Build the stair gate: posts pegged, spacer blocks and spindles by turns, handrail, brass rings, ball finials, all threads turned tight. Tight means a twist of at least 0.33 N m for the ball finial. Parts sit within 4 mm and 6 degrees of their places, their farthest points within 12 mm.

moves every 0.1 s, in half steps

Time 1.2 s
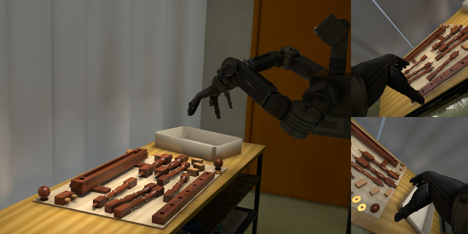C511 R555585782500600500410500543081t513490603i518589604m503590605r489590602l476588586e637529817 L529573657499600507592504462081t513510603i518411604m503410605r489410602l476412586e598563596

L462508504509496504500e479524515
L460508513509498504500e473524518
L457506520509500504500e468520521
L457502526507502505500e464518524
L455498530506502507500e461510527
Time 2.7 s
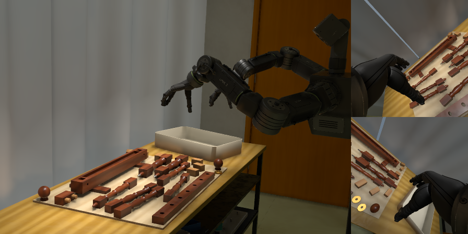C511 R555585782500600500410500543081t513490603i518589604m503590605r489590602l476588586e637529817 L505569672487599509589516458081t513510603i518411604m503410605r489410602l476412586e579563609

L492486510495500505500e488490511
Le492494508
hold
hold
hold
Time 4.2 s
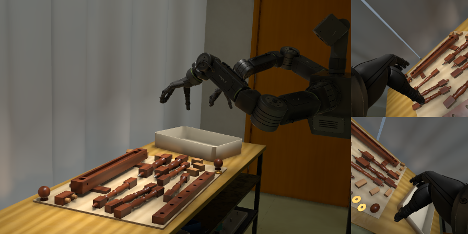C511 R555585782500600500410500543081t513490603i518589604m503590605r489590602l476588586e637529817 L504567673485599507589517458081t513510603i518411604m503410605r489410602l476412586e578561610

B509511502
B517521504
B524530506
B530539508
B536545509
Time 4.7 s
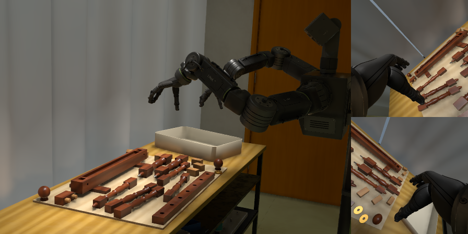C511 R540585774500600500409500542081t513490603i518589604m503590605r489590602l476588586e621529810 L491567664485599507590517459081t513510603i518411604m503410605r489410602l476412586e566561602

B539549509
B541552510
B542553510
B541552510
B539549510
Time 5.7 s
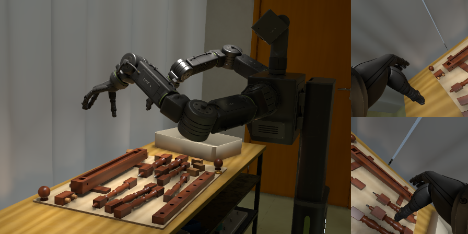C511 R484585738500600500407500536081t513490603i518589604m503590605r489590602l476588586e564529780 L442568625484599506592517465081t513510603i518411604m503410605r489410602l476412586e521561569

hold
hold
hold
L500500498
hold
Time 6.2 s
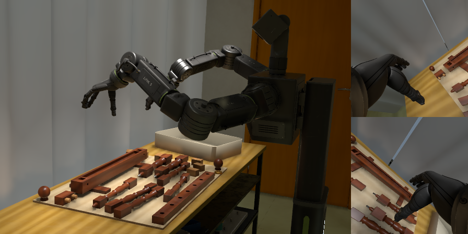C511 R484584738500600500407500536081t513490603i518589604m503590605r489590602l476588586e562529780 L442567626484599506592517465081t513510603i518411604m503410605r489410602l476412586e520561569

hold
hold
hold
hold
hold
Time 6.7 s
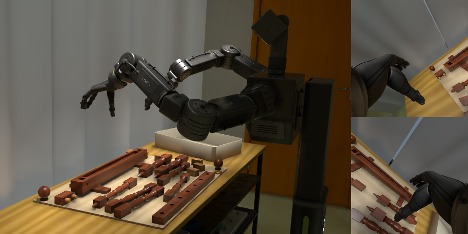C511 R484585738500600500407500536081t513490603i518589604m503590605r489590602l476588586e562529780 L441567625484599506592517465081t513510603i518411604m503410605r489410602l476412586e520561569

hold
hold
R502508502e498512500 L504508501e497512503
R504522501e498526500 L504522501e497526503
R504536501e498538498 L504534501e497538503
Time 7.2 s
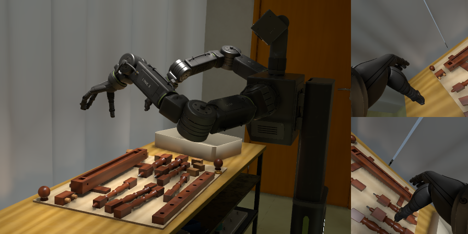C511 R483586738500600500407500536081t513490603i518589604m503590605r489590602l476588586e562530780 L441569625484599506592517465081t513510603i518411604m503410605r489410602l476412586e520562569

R502536502e500538498 L502536502e497538503
R502524502 Le497528503
hold
hold
hold
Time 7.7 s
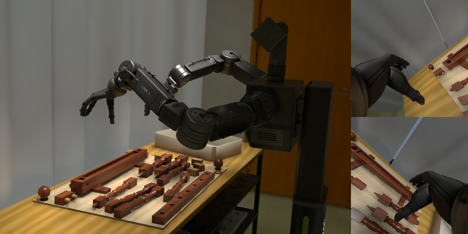C511 R483591738500600500407500536081t513490603i518589604m503590605r489590602l476588586e562535779 L441573625484599506592517465081t513510603i518411604m503410605r489410602l476412586e520567569

hold
hold
hold
Rr500499500
Ri501500500m501500500r500483501l501493503
Ri502500500r501456489l503469505
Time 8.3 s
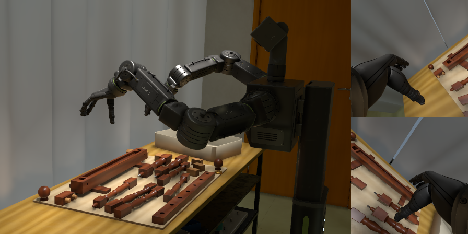C511 R483591738500600500407500536081t513490603i518589604m504590605r489580603l477583588e562535779 L441573625484599506592517465081t513510603i518411604m503410605r489410602l476412586e520567569

Rm502500500r502447464l506449489
Rr502463455l505454465
Rr501487465l504476460
Rl501496475
Rr500500496l500500493
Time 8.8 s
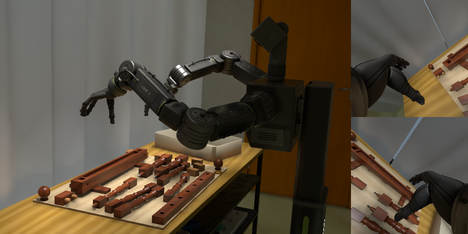C511 R483591738500600500407500536081t513489603i520589604m505590605r491534557l482532553e562535779 L441573625484599506592517465081t513510603i518411604m503410605r489410602l476412586e520567569

R502504502t500502501i500495501m500497500r500500498l500500497 L504500501500502500500
R495526503t500508501i500489501m500492500r500500499l500500498 L511506502504508499500
R486556503t500511501i500486501m500488500 L517516504507518496500
R479590505t500512501i500488500m500488500 L526528505513528493500
R473616506t500512500i500496500m500488500e463560490 L532536505515538493500
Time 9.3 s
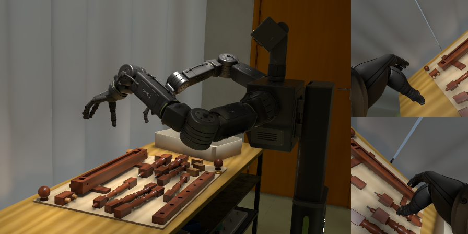C511 R481600738501600500407500536061t513501605i520573605m505577605r491534555l482532550e560538779 L444576626487599512588517456081t513510603i518411604m503410605r489410602l476412586e522567567

R469632507t500505500i500496500m500495500e457568483 L536540506519542492500
R466638505t500504500m500496500e456576479 L538540506519544492500
R466640505t500505500i500497500m500498500e458580474 L541542508521544491500
R469638507500502502500t501518498i500492499m500491498r500500498l501501498e461582472 L539542508519544492500
R477630505t500502500i500499500m500498500r501500500l501500500e467578472 L538542506518544490500
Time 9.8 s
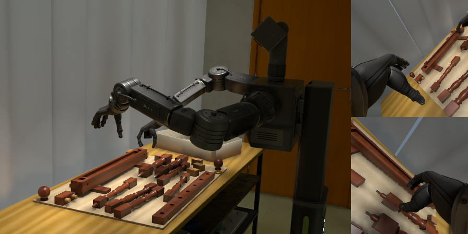C511 R474627739501600500407501537039t513515604i520567605m505567604r491534554l482533549e552553775 L451585627499597526573519434081t513510603i518411604m503410605r489410602l476412586e529566562

R484618503t500497500m500501500r500500501e474574475 L536542506518542490500e502510500
R493598504r500500501l500500501e483564479 L534538507519540492500e500508500
R498578502i500502500e488552484 L532534507517536492500e498512502
R502548502 L528526506515530495500e495516505
L524522505511524495500
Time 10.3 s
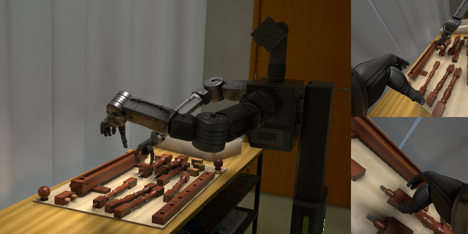C511 R472644740500600500407500537049t513509605i520570605m505570605r492534555l482533550e548564772 L457592629512593536555524420081t513510603i518411604m503410605r489410602l476412586e530567561

hold
L509506502
R502500502
L504500501500502500500
hold
hold
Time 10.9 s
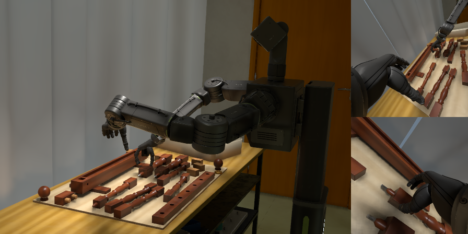C511 R472645740500600500407500537049t513509605i520571605m505570605r492534555l482533550e548565771 L459594629515592537551525418081t513510603i518411604m503410605r489410602l476412586e529569562

hold
hold
hold
hold
R504496501
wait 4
R502514502
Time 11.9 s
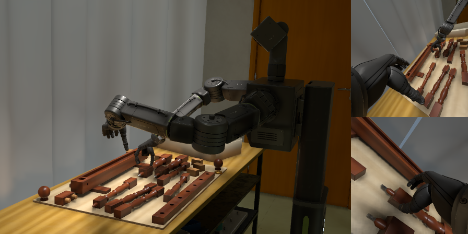C511 R472645740500600500407500537049t513509605i520571605m505570605r492534555l482533550e548565772 L459594629515592537551525418081t513510603i518411604m503410605r489410602l476412586e529569562

R500528500498498500500
R500540500
R502542500
R502538502
R504534501500500502500
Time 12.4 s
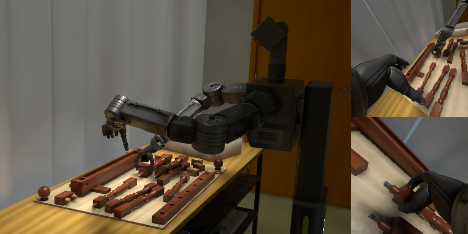C511 R472652739500600500407500536049t513509605i520571605m505570605r492534555l482533550e548570770 L459594629515592537551525418081t513510603i518411604m503410605r489410602l476412586e529569562

R502522502
hold
R502504502
hold
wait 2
Rt500506500i500495500m500495500
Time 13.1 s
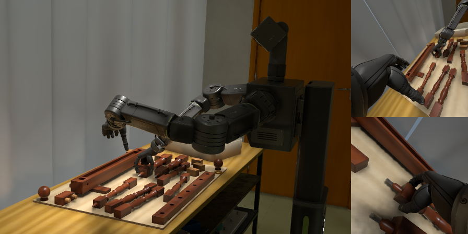C511 R472655740499600500407500536049t513509605i520571605m505570605r492534555l482533550e548572770 L459594629515592537551525418081t513510603i518411604m503410605r489410602l476412586e529569562

R502496500
Rm500495500
Rt500504500i500495500m500495500
Rt500499500i500495500m500495500
Ri500495500m500498500
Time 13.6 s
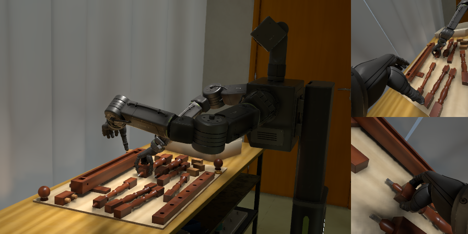C511 R472654740499600500407500536038t513514605i520564606m505564605r492534555l482533550e548572770 L459594629515592537551525418081t513510603i518411604m503410605r489410602l476412586e529569562

Rt500504500i500499500
Rt501513498i500498499m500498499r500500498l500500499
Rt501519496i500495499m500494498l500500498
Rt501518496i499493498m500493498r500500497l501500498
R502484498i499490499m500490498l501500498
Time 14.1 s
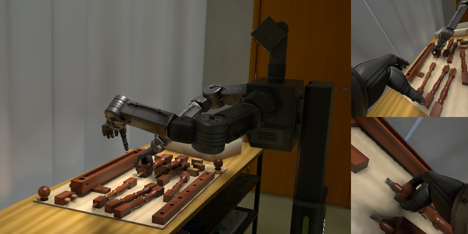C511 R472654740499600500407500536035t513516604i520564605m506564605r492534553l482533548e548572770 L459594629515592537551525418081t513510603i518411604m503410605r489410602l476412586e529569562

R501456494r500500498l501500498e496470501
R501422496502500498500r500500498e497446505
R506392507i499491498r500500498l500500498e509426521
R511372522e524420534
R518364537500500500500m499491497r500500498l500500498e536420543
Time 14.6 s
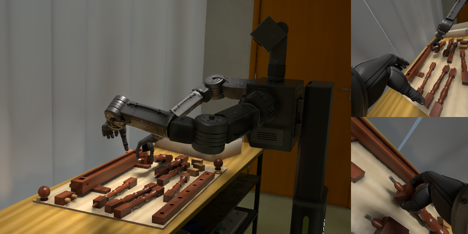C511 R472637741500600501407500536035t513515604i520563605m506563606r492533550l482533546e549562772 L459594629515592537551525418081t513510603i518411604m503410605r489410602l476412586e529569562

R521362549e547420547
R525366560e553424546
R529370569r500501498l500501499e561428546
R531376577
R535382586
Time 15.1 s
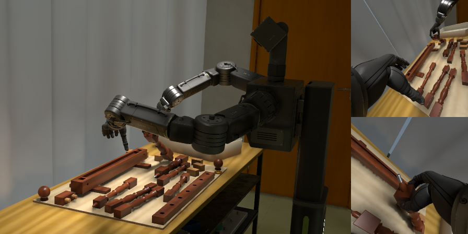C511 R477612753500600500407500536035t513515604i519562605m505562606r492534548l482534544e560547782 L459594629515592537551525418081t513510603i518411604m503410605r489410602l476412586e529569562

R539390594
R543400601
R544410609i500492499r499501499l500501499e580474540
R546420615e578482536
R549432620e575490533
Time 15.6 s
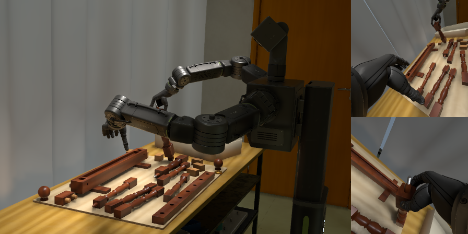C511 R485593773500600500407500536035t513515604i520563605m505563606r491535547l482535543e577541791 L459594629515592537551525418081t513510603i518411604m503410605r489410602l476412586e529569562

R550444626e577502532
R553454630e572512529 L502498502
R552466626e560514524
R548478616e553514519
R540488600
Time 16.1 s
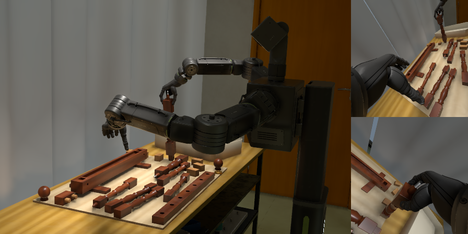C511 R495586798500600500407500536035t513515604i520563605m505563606r491535547l482535543e591542797 L459594629515592537551525418081t513510603i518411604m503410605r489410602l476412586e529569562

R532494579
R522484555
R515460532
R507428513
R505398503
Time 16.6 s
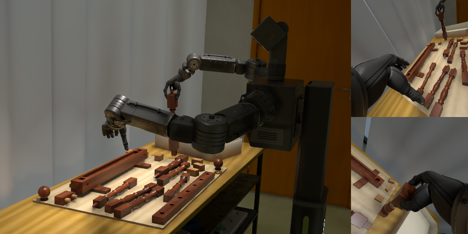C511 R498579807500600500407500536035t513515604i520563605m505562605r491535547l482535543e596543798 L459594629515592537551525418081t513510603i518411604m503410605r489410602l476412586e529569562

R503390497
R503402497e484462485
R503428497
R502456500
hold
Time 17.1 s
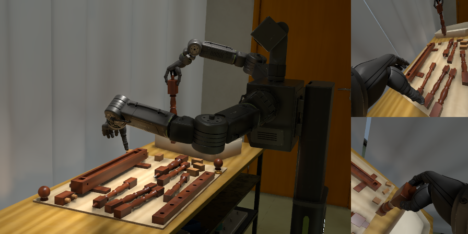C511 R498564807500600500407500536035t513515604i520563605m505562605r491535547l482535543e594537796 L459594629515592537551525418081t513510603i518411604m503410605r489410602l476412586e529569562

hold
hold
hold
hold
hold
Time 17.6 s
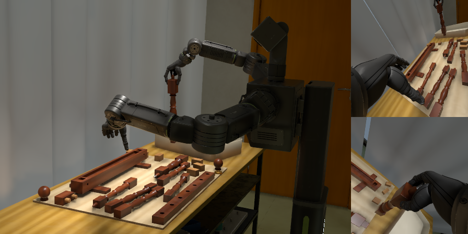C511 R498563807500600500407500536035t513515604i520563605m505562605r491535547l482535543e594536796 L459594629515592537551525418081t513510603i518411604m503410605r489410602l476412586e529569562

R503498497
hold
R503498497
hold
hold
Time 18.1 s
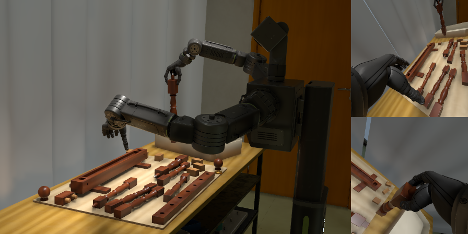C511 R498563807500600500407500536035t513515604i520563605m505562605r491535547l482535543e594536796 L459594629515592537551525418081t513510603i518411604m503410605r489410602l476412586e529569562

R498498492t501526493i498487497m500487495r500501500
R494498483500500502500t502534488i498483495m500483493
R487500468503500503500t502535487i498482495m500482492
R479502451504500507500t503536487i498482495m499482493
R468502429504498509500
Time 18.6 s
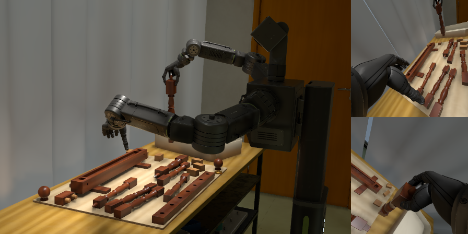C511 R495564802498600502407497536034t512516605i520562605m505562605r491536547l482535543e593536795 L459594629515592537551525418081t513510603i518411604m503410605r489410602l476412586e529569562

R458504413505498511500e471488488
R448504403505498513500e461482482
R441506400505498515500e450480476
R433508410505498513500e441484472
R428508426503496514500e434488469
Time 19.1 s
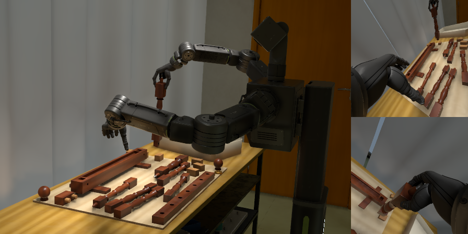C511 R483566784490599505407488535034t512516605i519562605m505562605r491536547l482535543e585533792 L459594629515592537551525418081t513510603i518411604m503410605r489410602l476412586e529569562

R425508449502498510500
R428508471502498508500
R437508491
R448506505
R463502510
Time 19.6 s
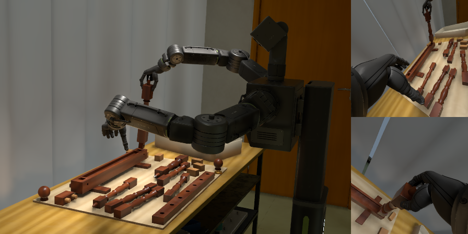C511 R469568779486599506407485534034t512516605i519562605m505562605r491536547l482535543e573533786 L459594629515592537551525418081t513510603i518411604m503410605r489410602l476412586e529569562

R477500509
R489498506
hold
hold
R502498502500500502500
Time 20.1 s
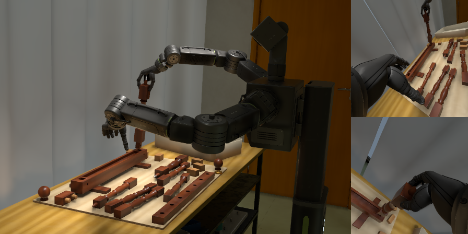C511 R467568780486599506407484534034t512516605i519562605m505562605r491536547l482535543e570534785 L459594629515592537551525418081t513510603i518411604m503410605r489410602l476412586e529569562

hold
hold
hold
hold
hold
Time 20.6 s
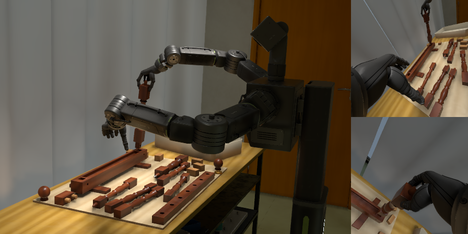C511 R467568780485599506407484534034t512516605i519562605m505562605r491536547l482535543e570534785 L459594629515592537551525418081t513510603i518411604m503410605r489410602l476412586e529569562

R505496503
hold
hold
R504496501
hold
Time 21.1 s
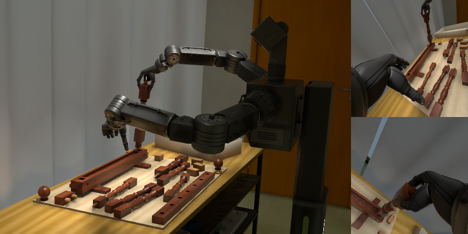C511 R467568780485599506407484534034t512516605i519562605m505562605r491536547l482535543e570534785 L459594629515592537551525418081t513510603i518411604m503410605r489410602l476412586e529569562

hold
R504500501
R505502505
R506506507
R506506509500502498500
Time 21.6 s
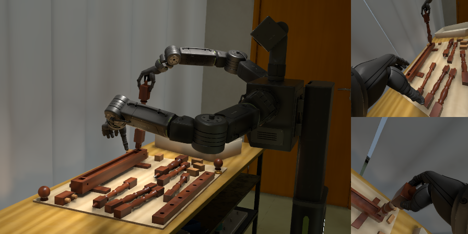C511 R467569781485599506407484534034t512516605i519562605m505562605r491536547l482535543e570534785 L459594629515592537551525418081t513510603i518411604m503410605r489410602l476412586e529569562

R505508505
R505508503
R505506495
R508502490
R509500484
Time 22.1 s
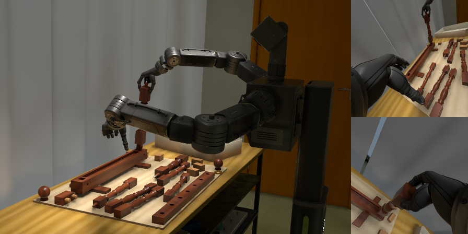C511 R468570781486599506407485535034t512516605i519562605m505562605r491536547l482535543e570535785 L459594629515592537551525418081t513510603i518411604m503410605r489410602l476412586e529569562

hold
R495498505491500498500
R482498531480500494500
R474498549474500493500
R474500559474500493500
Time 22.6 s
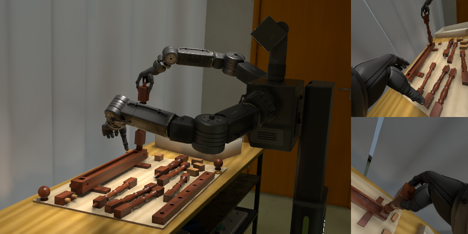C511 R465570784489599496407491536034t512516605i519562605m505562605r491536547l482535543e568537785 L459594629515592537551525418081t513510603i518411604m503410605r489410602l476412586e529569562

R476498560474500495500
R480500558476500495500
R486500540483500496500
hold
hold
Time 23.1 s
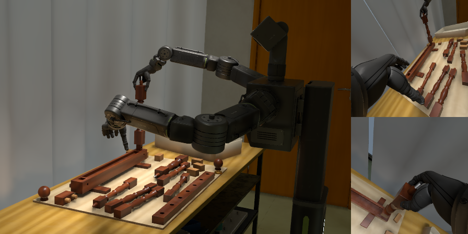C511 R461570792492598483407499536034t512516605i519562605m505562605r491536547l482535543e560541781 L459594629515592537551525418081t513510603i518411604m503410605r489410602l476412586e529569562

hold
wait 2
R502508502t504538485i498481495m500481493
R502516502t504539484m500481492
R502522502
R502528502
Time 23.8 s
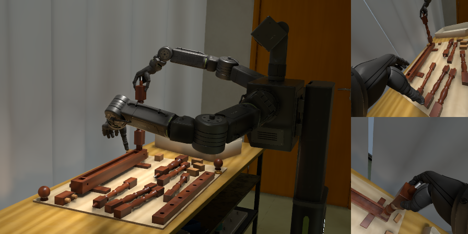C511 R461571792492598483407498536033t513516604i519562605m505562605r491536547l482535543e560542781 L459594629515592537551525418081t513510603i518411604m503410605r489410602l476412586e529569562

R502534502e501508504
R501536504
R501538504
R501536504
R503536503
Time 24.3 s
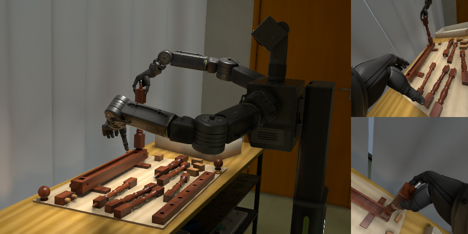C511 R461576792492598483407498536033t513516604i519562605m505562604r491536547l482535543e560543781 L459594629515592537551525418081t513510603i518411604m503410605r489410602l476412586e529569562

R503534503
R503530503
hold
hold
hold
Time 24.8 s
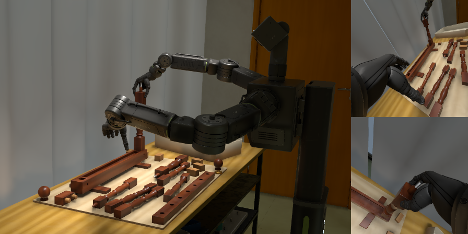C511 R461578792492598483407498536033t513516604i519562605m505562604r491536547l482535543e561544782 L459594629515592537551525418081t513510603i518411604m503410605r489410602l476412586e529569562

R503508503t501521495i499490498m500490497
R500500502t500499500i500499500m500499500
R500498502i500501500m500501500
Rt500499500i500502500m500501500
R504498501t500499500i500503500m500502500
Rt500499500i500503500m500503500
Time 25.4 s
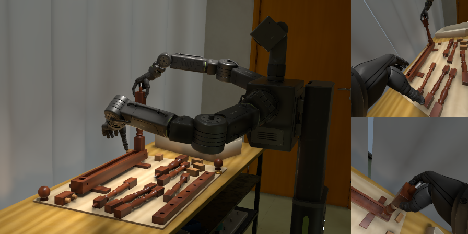C511 R461579792492598483407499536039t513513605i519564605m505564605r491536547l482535543e561544782 L458594629515592537551525418081t513510603i518411604m503410605r489410602l476412586e529569562

R506496501t500492499i500508500m500508500r500500502l500499503
R504494501t500490499i500511500m500512500r500499503
R504480501501500504500t500492500i501508500m500508501r500497504l500498505
R506462499502500508500i501503500r500499505
R508436498505500513500l500500502
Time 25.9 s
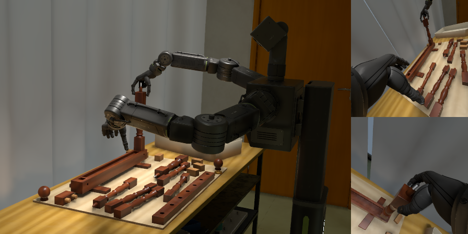C511 R461575792490598484407497536059t513503604i520575605m505575606r491534552l481533548e562543782 L459594629515592537551525418081t513510603i518411604m503410605r489410602l476412586e529569562

R511416495506500519500t500501500r500500503l501500501
R512406497507500521500r500500502l501500501e526464507
R518410496506500519500
R548434483505500515500r500500501l500500501
R583462470505500511500l500500501
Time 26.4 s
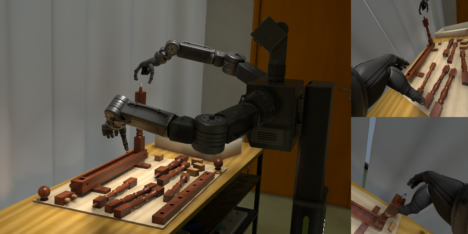C511 R465559791478597489408483536058t513504604i520575605m505575606r491534555l482533549e568536785 L459594629515592537551525418081t513510603i518411604m503410605r489410602l476412586e529569562

R613490455
R625512444503500503500e613498551
R606548432502500498500e586506537
R576582424503502493500
R542610421502502489500
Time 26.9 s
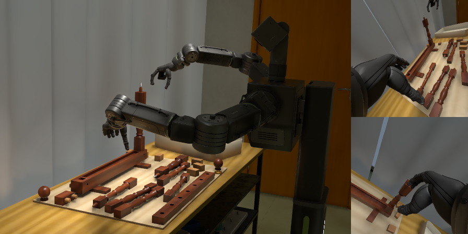C511 R484565779477597492409481537058t513504604i520574605m505575606r491534555l482533550e588536794 L459593629515592537551525418081t513510603i518411604m503410605r489410602l476412586e529569562

R522624422503502487500
R514628421503502487500
R514630421503502487500e455518489
R514628423503502487500
R512628424503502487500
